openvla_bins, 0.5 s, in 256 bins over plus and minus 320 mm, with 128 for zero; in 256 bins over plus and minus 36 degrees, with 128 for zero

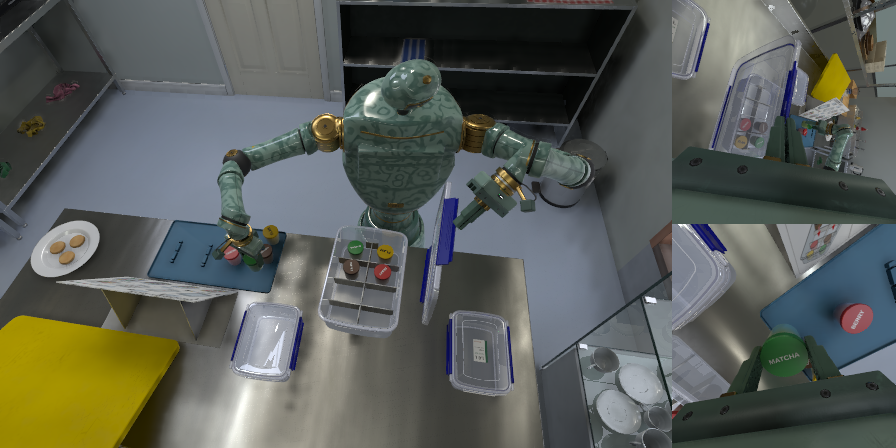R -265 111 1235, 7 58 81, -85 -39 35, 55. L 297 -3 929, -64 68 36, -76 -47 -45, 2. Base. Camera 1204, -7 -57 -82

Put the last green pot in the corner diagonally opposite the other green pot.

168 135 107 127 116 113 109 128 128 128 128 128 128 1 128 128 128
